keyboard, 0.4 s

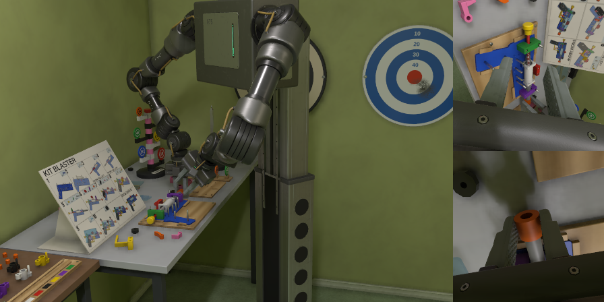R -201 683 1993, -1 100 -1, 96 0 -28, 26. L -157 536 1630, -59 71 39, -59 -71 39, 37. Base. Camera 716, -1 25 97, 100 3 0

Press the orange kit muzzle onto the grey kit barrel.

R> a1 s7 x10
